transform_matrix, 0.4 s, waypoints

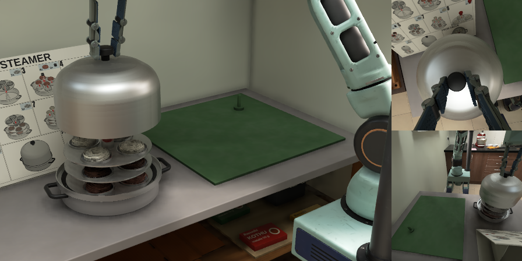R 517 321 342, 26 0 -97, 0 -100 0, 35. Base. Camera -507 824 636, 75 -54 -40, -58 -81 0
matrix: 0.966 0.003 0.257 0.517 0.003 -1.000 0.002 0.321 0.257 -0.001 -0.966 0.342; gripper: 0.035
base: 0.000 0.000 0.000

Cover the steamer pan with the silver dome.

matrix: 0.966 0.007 0.257 0.510 0.004 -1.000 0.010 0.333 0.257 -0.008 -0.966 0.344; gripper: 0.024
